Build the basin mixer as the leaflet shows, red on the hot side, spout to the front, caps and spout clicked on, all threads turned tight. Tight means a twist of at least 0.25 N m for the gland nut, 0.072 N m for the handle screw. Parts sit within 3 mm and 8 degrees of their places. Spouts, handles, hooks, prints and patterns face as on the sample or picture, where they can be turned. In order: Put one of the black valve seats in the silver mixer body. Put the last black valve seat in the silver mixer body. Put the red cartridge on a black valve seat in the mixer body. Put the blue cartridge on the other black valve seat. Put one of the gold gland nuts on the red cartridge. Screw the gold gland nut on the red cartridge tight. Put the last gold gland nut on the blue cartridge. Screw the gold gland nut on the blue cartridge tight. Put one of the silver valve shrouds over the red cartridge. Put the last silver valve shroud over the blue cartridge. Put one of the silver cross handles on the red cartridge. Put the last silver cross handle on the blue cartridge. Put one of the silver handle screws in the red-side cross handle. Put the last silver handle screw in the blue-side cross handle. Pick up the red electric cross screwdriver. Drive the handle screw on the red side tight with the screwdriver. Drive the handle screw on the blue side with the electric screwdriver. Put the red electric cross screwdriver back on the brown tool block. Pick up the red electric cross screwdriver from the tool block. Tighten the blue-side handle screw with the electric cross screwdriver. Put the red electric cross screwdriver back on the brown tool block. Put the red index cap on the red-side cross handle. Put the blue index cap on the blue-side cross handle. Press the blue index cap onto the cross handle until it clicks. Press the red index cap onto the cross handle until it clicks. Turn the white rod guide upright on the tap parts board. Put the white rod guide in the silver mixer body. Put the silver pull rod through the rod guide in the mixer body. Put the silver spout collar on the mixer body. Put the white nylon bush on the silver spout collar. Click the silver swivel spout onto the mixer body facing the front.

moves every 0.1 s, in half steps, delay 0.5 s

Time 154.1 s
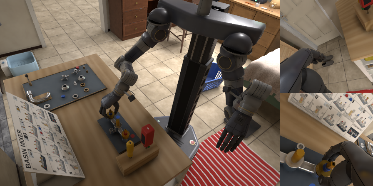C543 R468697413500600499405499470032t513522624i523570625m505569625r490543556l478542551e480674493 L596670362500600500564500577096t515512623i521394624m504394625r487393622l472396602e633686410

R500500500500494500500t501506499i500497499m500498499
R500498500502480500500t500499500i500501500m500501500
R502500500502462500500t500498500i500502500m500502500
R502500500500436500500t500497500i500504500m500504500e490496556
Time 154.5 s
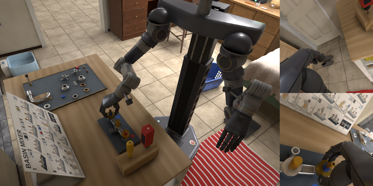C543 R468697413500600499402500480032t514522624i523570625m505569625r490543556l478542551e481674491 L596670362500600500564500577096t515512623i521394624m504394625r487393622l472396602e633686410

R500500502500416500500
R499500504500406500500t500498500m500502500
R501500504500402500500e478474566
R501498504500400500500m500501500r500499502l500499501
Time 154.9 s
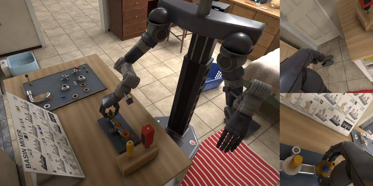C543 R468697413500600499405500470035t515520624i523571625m505570625r490543556l478542551e480674494 L596670362500600500564500577096t515512623i521394624m504394625r487393622l472396602e633686410

R499500504500398500500m501501500r500496504l501498505
R498498502500398500500m501501500r500499505l500499503
R498498502500400500500t500501500i500501500r500499503l501498505
R500498500500400498500r500501504l501499504
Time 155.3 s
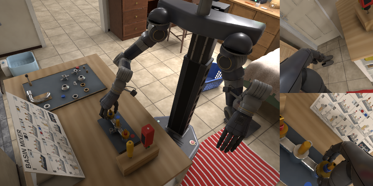C543 R468697413500600500440500420041t514518624i523574625m505574625r490543556l478542551e477671510 L596670362500600500564500577096t515512623i521394624m504394625r487393622l472396602e633686410

R502498500500400498500
R500496500500400500500r500501503l500500502
R500498502500400500500r500500502
R502498502498400500500l500500501e484454409
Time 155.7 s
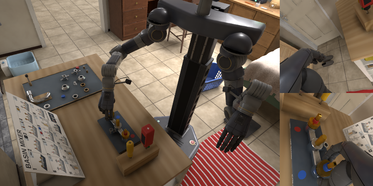C543 R468697413499600500511501401042t515518624i523574625m506575625r490541560l478540555e470662513 L596670362500600500564500577096t515512623i521394624m504394625r487393622l472396602e633686410

R502498500498406500500r500499501
R500498500500422500500r500499501
R502498502500442500500t500504500i500497500m500496500r500499501
R501498504500464500500t500505500i500496500
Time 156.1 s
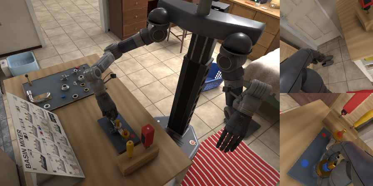C543 R467697413499600501569501428042t515518624i523575625m506575625r490541564l479539558e465656503 L596670362500600500564500577096t515512623i521394624m504394625r487393622l472396602e633686410

R500500502500480502500t500505500m500495500
R500500502500490502500t500499500i500496500m500500501
Rt500504499i500499500m500499500
Rt501513497i500496499m500495498r500500498l500500498
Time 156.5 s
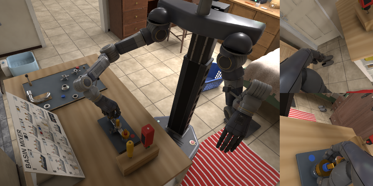C543 R468697413500600500600500493041t515519624i523575625m506575625r490540565l479539559e463646482 L596670361500600500564500577096t515512623i521394624m504394625r487393622l472396602e633686410

R500500502500504500500t501521495i499492499m500490497r500500497
R500500502500520500500t501518496m500491497l501500497e494500518
R500498502500538500500t501518496i499492498m500490497r500500497
R500500502498564500500t502519496i499491498r500500497l501501498
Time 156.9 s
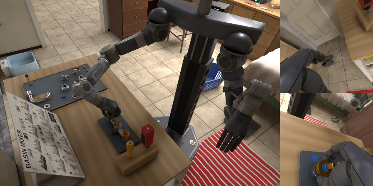C543 R468697413500600500600500507036t515521625i524572625m506572626r490540566l479539559e464645479 L596670362500600500564500577096t515512623i521394624m504394625r487393622l472396602e633686410

R500500502498586500500t502519495r500500497l501500498
R500500502500596500500t502520495m499489497r500500497l500500498e508544592
R500500502500600500500t502521494i498491498l500500498
R502500502500602500500r500501497l500500498e521538583
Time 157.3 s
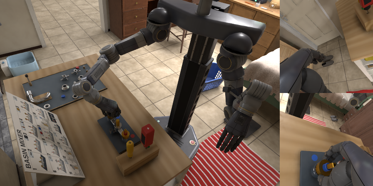C543 R468697413500600500600500501033t515524624i524571625m506571625r490540563l479539557e463645481 L596670361500600500564500577096t515512623i521394624m504394625r487393622l472396602e633686410

R502500502498602498500l500501498
R502500500498600498500
R502500500500598500500
R502500500500598500500r499501499l500501499
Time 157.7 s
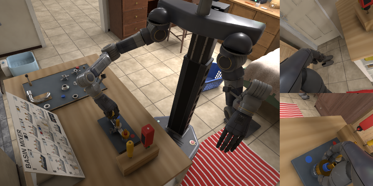C543 R467697413499600500579501438032t515524624i524571625m506571625r491540560l479540554e464655502 L596670362500600500564500577096t515512623i521394624m504394625r487393622l472396602e633686410

R500500500500598500500
R500500498500598500500
R500500498500602500500r500502499e521530446
R500500500500602500500
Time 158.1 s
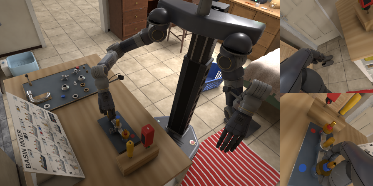C543 R468697413500600500515500401032t514524624i524571625m506571625r491541557l479541552e470663514 L596670362500600500564500577096t515512623i521394624m504394625r487393622l472396602e633686410

R498500500500600500500
R498500500502586502500e508504418
R498500500502566502500
R498500500502538502500
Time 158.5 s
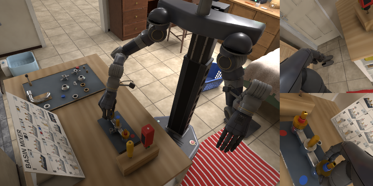C543 R468697413500600500445500416032t514523624i523570625m506570625r490542556l478541551e476671508 L596670362500600500564500577096t515512623i521394624m504394625r487393622l472396602e633686410

Rt506522494
R498498502502504500500
hold
Rt504519496i499493499m500491497
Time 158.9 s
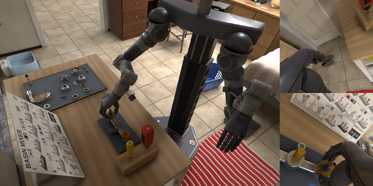C543 R468697413500600499405500468032t513523624i523570625m505570625r490543556l478541551e479673493 L596670361500600500564500577096t515512623i521394624m504394625r487393622l472396602e633686410

Rt501508499i500497500m500496499
R498500500502496500500t499500500i500501500m500501500
R498500500502482500500t500498500i500502500m500502500
R500500502502462500500t500498500i500504500m500504500
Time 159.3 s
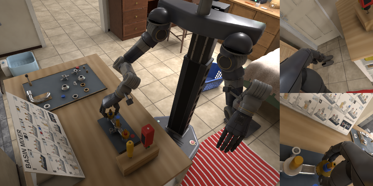C543 R468697413500600499402500479032t514523624i523570625m505570625r490543556l478541551e479673491 L596670362500600500564500577096t515512623i521394624m504394625r487393622l472396602e633686410

R501502504502436500500t500498500i500503500m500504500e486496558
R499502504500414500500
R499500504500402500500e483480580
R501498504500396500500t500499500i500501500r500498502l500499501
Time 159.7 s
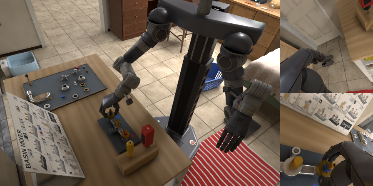C543 R468697412500600499403500474036t513520625i523571625m505571626r490543556l478541551e479673493 L596670362500600500564500577096t515512623i521394624m504394625r487393622l472396602e633686410

R501498504500396500500t501500500r500498503l500499503
R500500502500400500500m501500500r500497503l500499503
R500500502500402500500t501500500r500499505
R498498502500402500500t501500500l501499505
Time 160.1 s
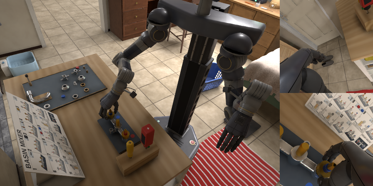C543 R468697413500600500427500432041t513518625i523574625m505575626r490543556l478541551e477672503 L596670362500600500564500577096t515512623i521394624m504394625r487393622l472396602e633686410

R498498500500402498500i500501500r500500503
R500498500500398498500r500500502l501499504
R502498500500394500500r500500502l500500502
R502498500500394500500r500500502e476452411
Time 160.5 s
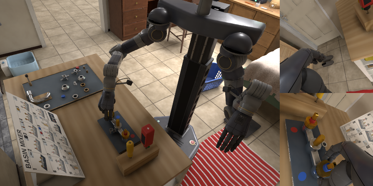C543 R468697413499600501503501400042t514518625i524575625m506575626r490540560l478540554e470662514 L596670362500600500564500577096t515512623i521394624m504394625r487393622l472396602e633686410

R502496502500404500500r500500502
R500496502498424500500r500500502
R502498502498446500500t500506500i500495500m500495500
R500500502500468500500
